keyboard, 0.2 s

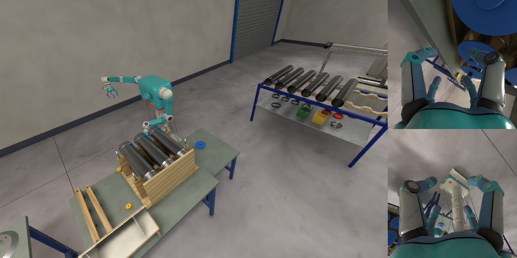R -1061 937 1837, 6 100 -1, 82 -4 58, 76, tips 0 -44 123, 44 0 123, 0 44 123, -44 0 123. L -578 1231 1266, 9 54 -84, 85 -48 -22, 75, tips 0 44 123, 44 0 123, 0 -44 123, -44 0 123. Base. Camera 1464, -3 64 77, 100 4 0

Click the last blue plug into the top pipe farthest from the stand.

L> d8 f28 w27 i6 e3 j4 x1
